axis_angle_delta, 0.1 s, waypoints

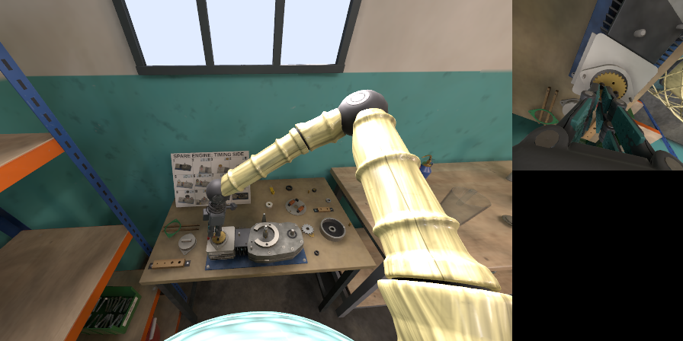R 562 139 930, -4 21 -98, -98 -19 0, 7. Camera 136 -7 1575, 79 -6 -61, -7 -100 0

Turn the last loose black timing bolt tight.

position: 1.1 -0.1 0.0; rotation: 0.00 0.00 -1.00 37.1; gripper: 0.0
